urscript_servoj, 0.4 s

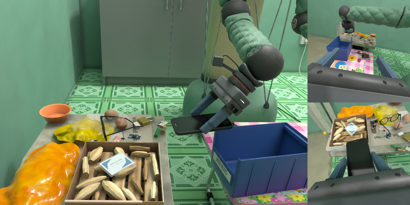R joints 22 -10 16 70 123 77 78, 809 -391 166, 7 -68 -73, -99 -10 0, 73. L joints -4 4 -1 93 84 -78 84, 616 75 228, 19 -96 -18, -98 -17 -13, 110. Torso joints 602. Camera 1405 -563 503, -90 8 -43, 6 100 4
servoj([0.3768, -0.1718, 0.2778, 1.2259, 2.1502, 1.3478, 1.3650]) # right
rq_move(87) # right
servoj([-0.0625, 0.0751, -0.0162, 1.6273, 1.4596, -1.3553, 1.4671]) # left
rq_move(0) # left
set_torso([0.602])

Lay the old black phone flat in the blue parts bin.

servoj([0.3653, -0.1562, 0.0816, 1.2227, 2.3217, 1.4742, 1.4414]) # right
rq_move(114) # right
